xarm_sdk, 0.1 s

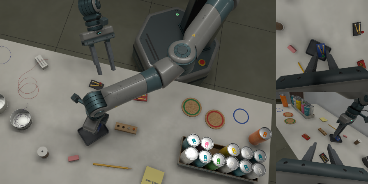R 650 356 126, 1 80 -60, 99 9 14, 49. L 758 545 50, 0 -1 -100, -69 -73 1, 34. Camera 856 904 1305, -23 -32 -92, -92 37 10
right.set_servo_cartesian([650.4, 356.0, 126.3, 167.2, -51.9, 105.4])
right.set_gripper_position(323)
left.set_servo_cartesian([757.5, 545.2, 50.1, 179.6, -0.3, -43.3])
left.set_gripper_position(228)

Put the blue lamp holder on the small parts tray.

right.set_servo_cartesian([649.8, 355.8, 126.5, 167.2, -51.9, 105.4])
left.set_servo_cartesian([761.0, 548.4, 49.3, 180.2, 0.0, -17.3])
left.set_gripper_position(202)
